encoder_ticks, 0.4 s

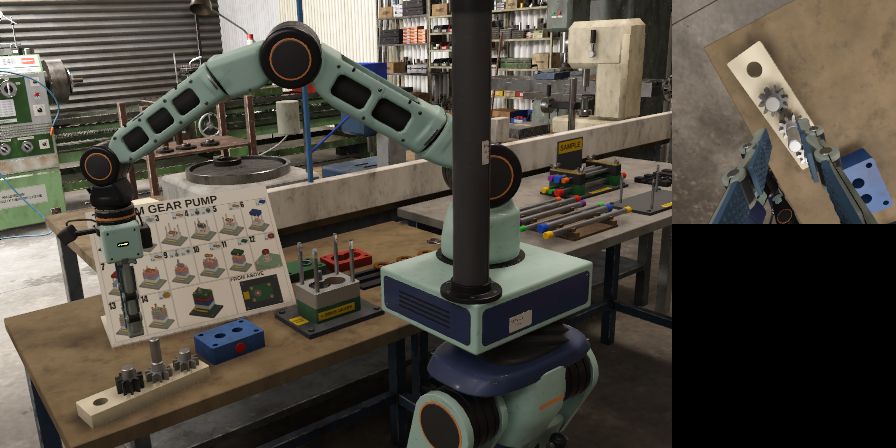R joints -63 50 -11 72 9 59 151, 368 506 149, 0 -1 -100, 99 -17 0, 33. Torso joints 425. Base. Camera -723 800 608, 80 -54 -27, -57 -82 -5
1336,2619,1927,2870,2154,2720,3762,33,425,0,0,2048

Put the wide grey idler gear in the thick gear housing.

1327,2689,1931,2821,2164,2695,3781,33,425,0,0,2048
